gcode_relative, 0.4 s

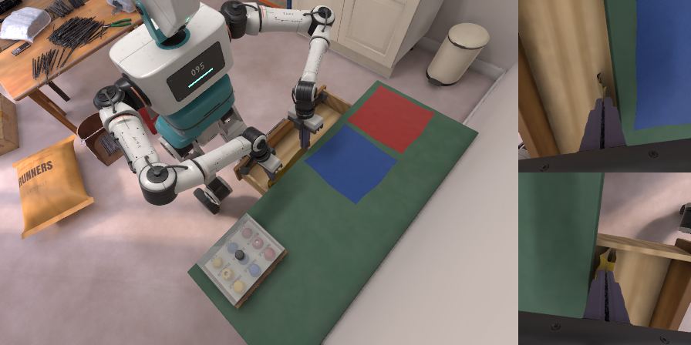R 421 5 783, 13 10 -99, -99 0 -13, 2. L 422 195 782, 13 -10 -99, 99 0 13, 2. Base. Camera 758 -288 1702, -38 26 -89, 72 69 -10

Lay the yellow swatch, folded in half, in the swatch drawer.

T1 G91 G1 X-18.7 Y-0.2 Z-8.8 A0.1 B1.3 C0.0 S3.6
T2 G91 G1 X-18.8 Y0.4 Z-9.1 A-0.2 B1.3 C0.0 S3.0
